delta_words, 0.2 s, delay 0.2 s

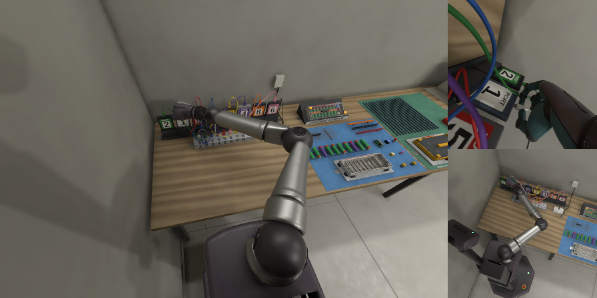R -226 591 709, -39 30 87, -91 0 -40, 0, tips 17 35 106, 24 56 109, 7 46 62, -10 43 55, -22 42 50. Base. Camera 764, 0 79 61, 100 0 0

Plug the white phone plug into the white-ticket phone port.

R right 1 down 1 tipaway 0 close 1t502517490i498483488m500500500r500500500l500500500 B500500500
